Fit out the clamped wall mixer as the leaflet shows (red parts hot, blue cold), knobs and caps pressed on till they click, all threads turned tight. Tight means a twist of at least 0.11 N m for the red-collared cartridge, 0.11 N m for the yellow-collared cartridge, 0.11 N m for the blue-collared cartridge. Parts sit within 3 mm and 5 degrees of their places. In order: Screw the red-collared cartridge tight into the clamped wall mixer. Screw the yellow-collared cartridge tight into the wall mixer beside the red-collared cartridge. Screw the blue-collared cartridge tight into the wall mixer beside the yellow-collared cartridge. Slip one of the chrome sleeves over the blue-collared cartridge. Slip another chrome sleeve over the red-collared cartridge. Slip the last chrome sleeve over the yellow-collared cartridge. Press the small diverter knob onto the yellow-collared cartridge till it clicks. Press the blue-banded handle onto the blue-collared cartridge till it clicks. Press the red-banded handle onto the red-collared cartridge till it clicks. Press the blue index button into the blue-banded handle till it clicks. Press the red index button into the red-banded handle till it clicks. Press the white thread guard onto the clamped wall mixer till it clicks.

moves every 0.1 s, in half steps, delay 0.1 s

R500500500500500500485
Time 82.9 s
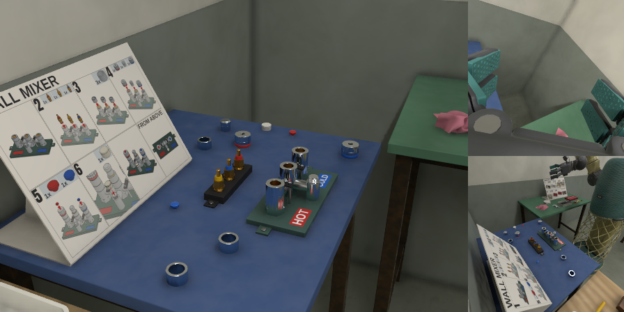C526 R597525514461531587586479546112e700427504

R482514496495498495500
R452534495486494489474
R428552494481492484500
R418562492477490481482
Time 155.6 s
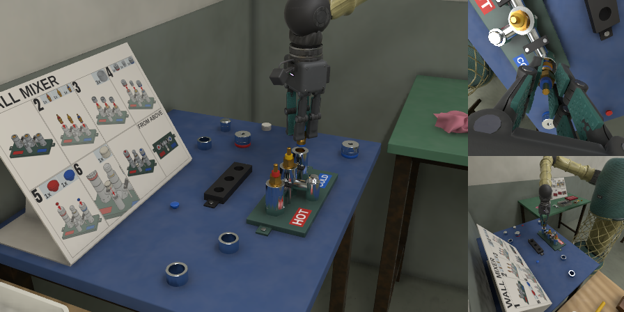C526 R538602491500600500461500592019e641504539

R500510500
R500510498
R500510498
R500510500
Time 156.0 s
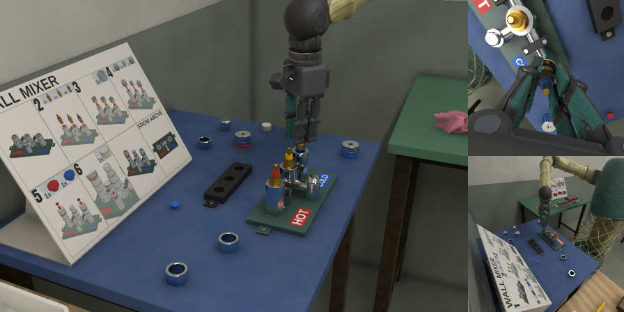C526 R538604491500600500461500592019e640505539

R500510500
R500512500
R500510500
R500510500
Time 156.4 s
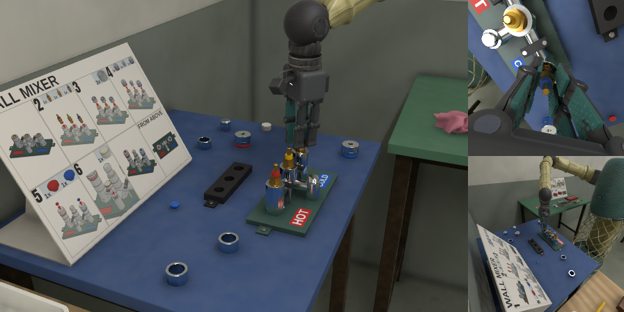C526 R538607491500600500461500592019e640506539

R500510500
hold
R500504500
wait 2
R500502500500544500500
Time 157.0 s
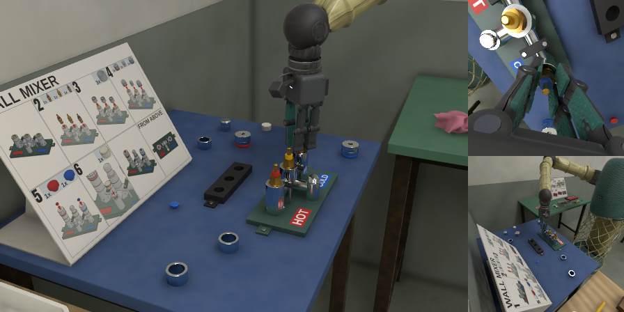C526 R538608491500600500461500592019e640507539

R502502500500588500500
R502502500500602500500
R500500500500602500500
R502500500500602500500
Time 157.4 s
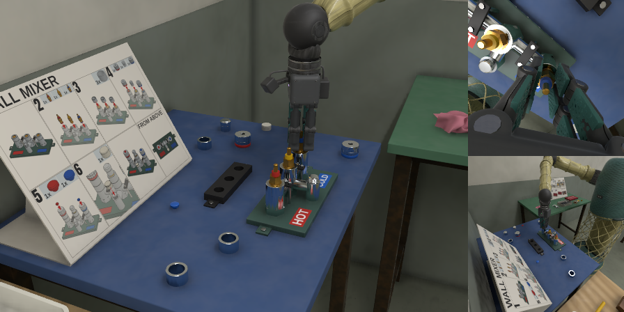C526 R538608491500600500522500598019e639502536

R500500500500604500500
R500500500500602500500
R500500500502602500500
R500500500502604500500
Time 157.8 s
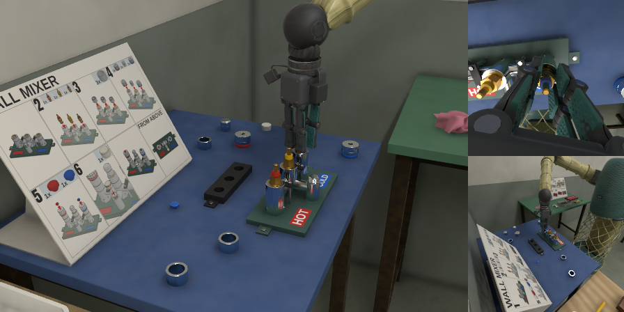C526 R538608491500600500585500553019e637495532

R500500500500602500500e490460469
R500500500500602500500
R500500500502602498500
R500500500502602498500
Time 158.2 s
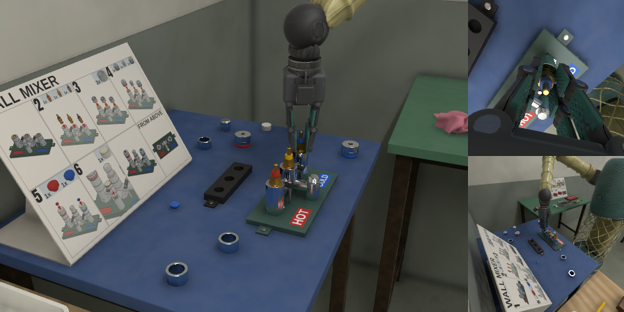C526 R538608491500600499597500477019e635487525

R500500500502596500500
R500500500502560498500
hold
hold
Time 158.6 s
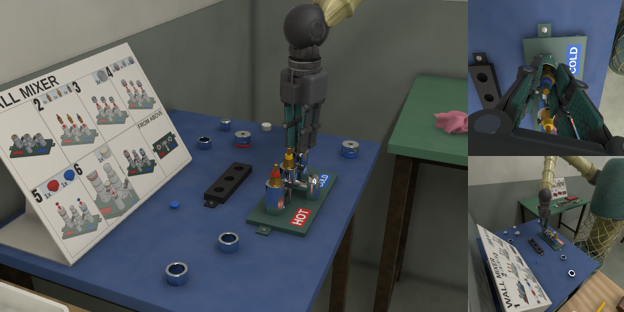C526 R538608491500600500571500429019e633482520

hold
R500500500500498500512
R500500500500490500500
R500500500500454500500
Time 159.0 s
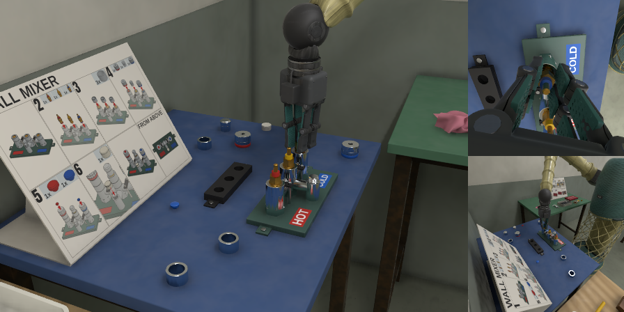C526 R538608491500600500572500430030e633483521

R500500500500414500500
R500500500500396500500
R500500500500394500500
R500502498500394500500
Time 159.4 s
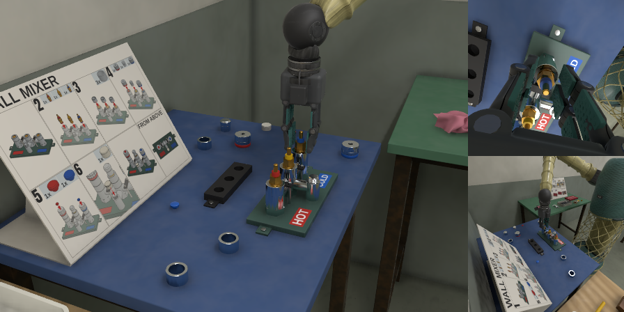C526 R538608491500600500599500487031e635490528

R500500500500394500500
R500500500500394500500
R500500500498396500500
R500500498498398500500
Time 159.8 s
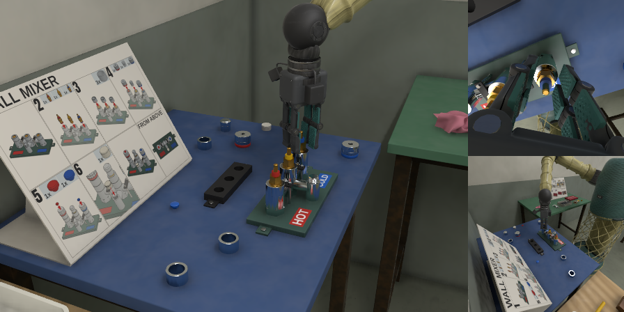C526 R538608491500600500577500563031e638498534

R500500498500400500500
R500500498500398500500
R500500500500398500500
R500502500500398500500
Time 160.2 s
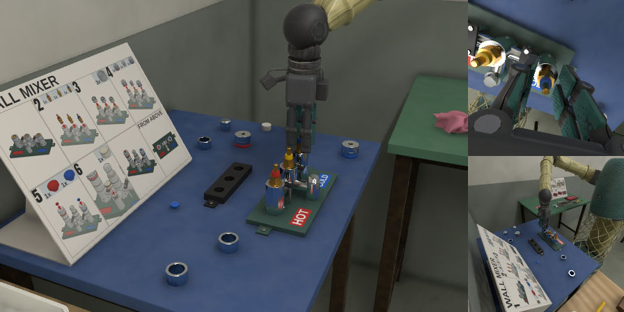C526 R538608491500600500510500599031e639504537

R500500500500398500500
R500500498498398500500
R500500498500400498500
R500500498500400500500
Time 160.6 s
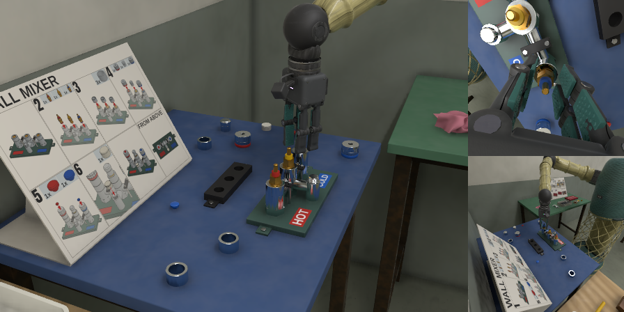C526 R538608491500600500437500578031e640509540

R500500500500398500500
R500500500500398500500
R500500500500398500500
R500500500500398500500
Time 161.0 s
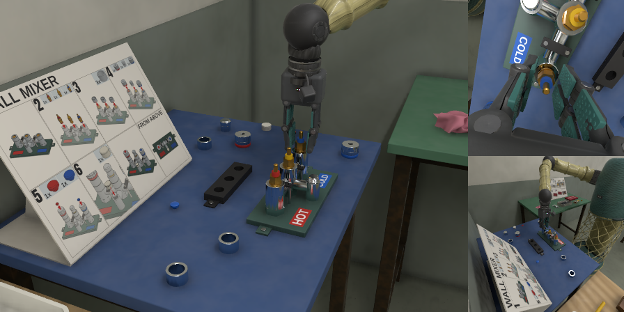C526 R538608491500600500401500511031e641513542

R500500498500398498500
R500500498500398498500
R498500498498398500500
R500500500498400500500
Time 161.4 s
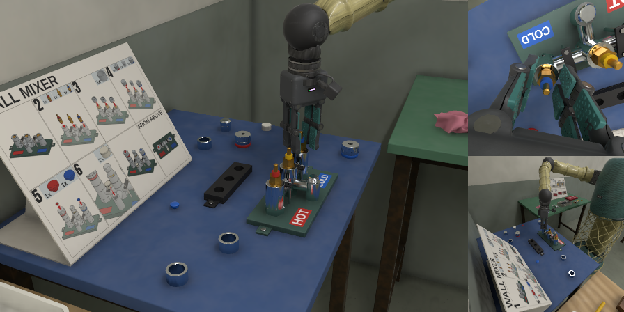C526 R538608491500600500422500438031e641517543

R500500500500398500500
R500500500500398500500
R500500498500398500500
R500500500500404500500
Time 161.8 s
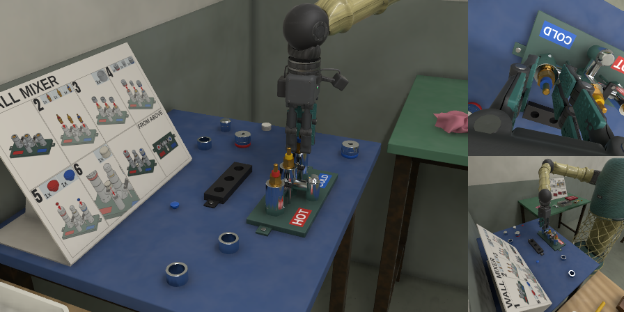C526 R538608491500600500488500401031e642520544

R500500500500438500500
R500500500500478500500
hold
hold
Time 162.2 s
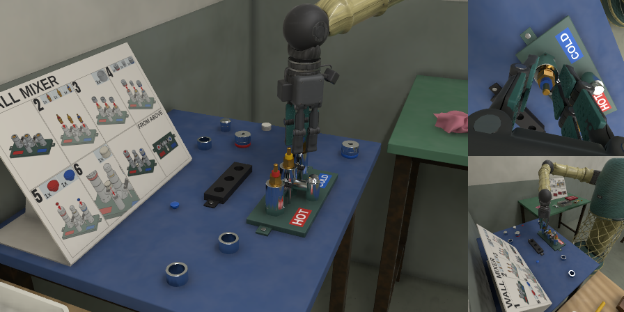C526 R538608491500600500526500403031e642521544

R500498500500502500469
R500498500500510500500
R500500498500546500500e500500500
R500500500502582500500
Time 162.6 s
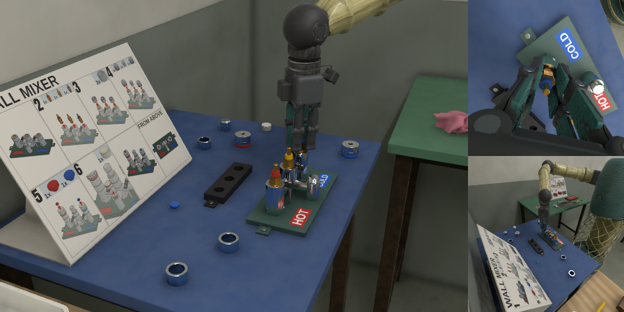C526 R538608491500600500518500402017e642521544

R500500500502596500500
R500500500500598500500
R500500500500598500500
R500500500502598500500
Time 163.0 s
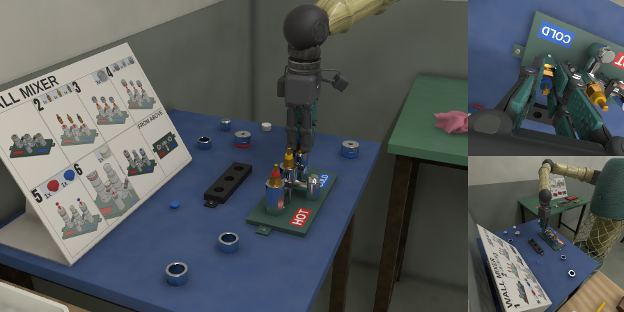C526 R538608491500600500448500415016e641518543

R500500500502598500500
R500500500500598500500e500490498
R500500500500600500500
R500500500502600500500
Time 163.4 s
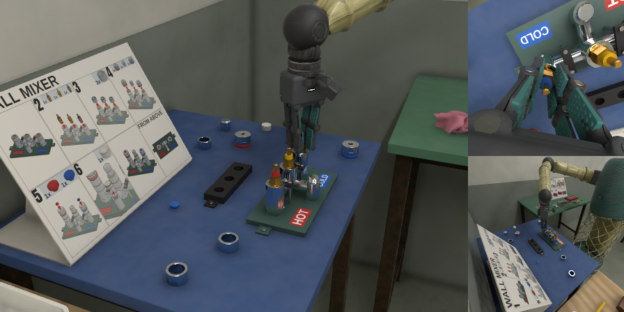C526 R538608491500600499404500474016e641515542

R500500500502600500500
R500500500500600500500
R500500500502602500500
R500500500502604500500
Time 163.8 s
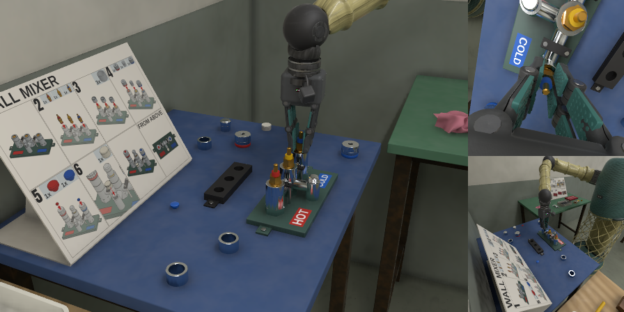C526 R538608491500600499412500548016e640510540

R500500500500604500500
R500500500502604500500
R500500500502604500500
R500500500500604500500
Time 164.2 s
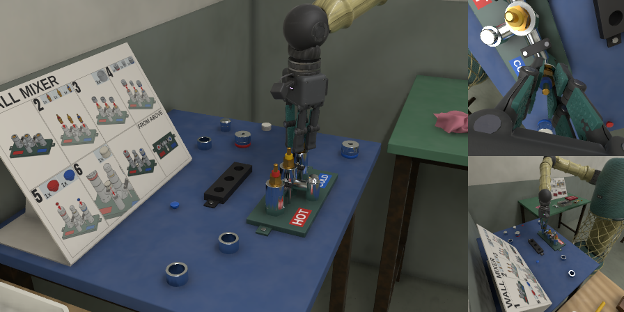C526 R538608491500600500474500596016e639505538

R500500500500604500500
R500500500502602498500
R500500500502586498500e496482489
R500500500502560500500
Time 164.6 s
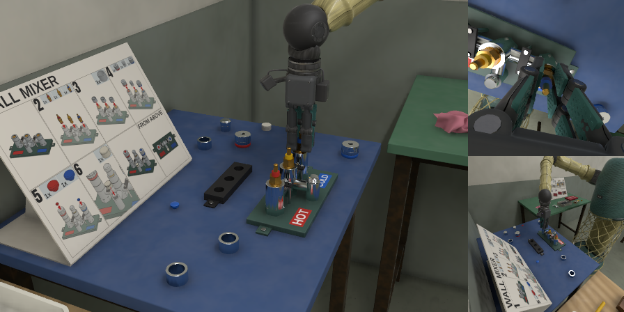C526 R538608491500600500549500587016e638500535

R500500500500542500500
R500500500500534500500
R500500500502534500500
R500500500502534500500
